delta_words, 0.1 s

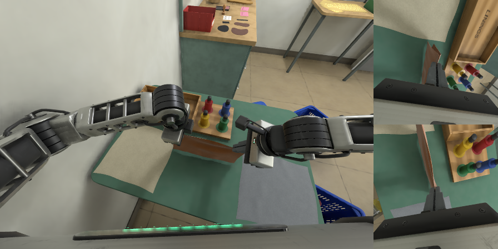R 162 409 203, -26 91 32, 27 -25 93, 2. L -20 405 256, 7 96 26, 26 -27 93, 2. Base. Head -2 54. Camera 543, 0 81 59, 100 0 0

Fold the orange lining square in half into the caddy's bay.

R right 2 up 20 away 24 tipaway 2 close 2 L right 2 up 16 away 23 tipaway 2 close 1 B500500500 E500500
